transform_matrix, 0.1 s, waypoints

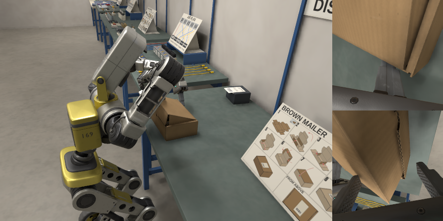R 313 93 123, 39 39 -83, -91 8 -40, 92. L 485 104 68, -11 -60 -79, 6 79 -61, 0. Base. Camera -143 -995 724, 38 79 -48, 91 -43 1
right matrix: 0.092 -0.915 0.393 0.313 -0.917 0.076 0.391 0.093 -0.388 -0.397 -0.832 0.123; gripper: 0.092
left matrix: -0.992 0.058 -0.114 0.485 0.115 0.788 -0.605 0.104 0.054 -0.613 -0.788 0.068; gripper: 0.000
base: 0.000 0.000 0.000

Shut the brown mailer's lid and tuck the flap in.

right matrix: 0.061 -0.943 0.326 0.303 -0.916 0.076 0.393 0.094 -0.395 -0.322 -0.860 0.112
left matrix: -0.991 0.070 -0.113 0.485 0.124 0.784 -0.608 0.104 0.046 -0.617 -0.786 0.068
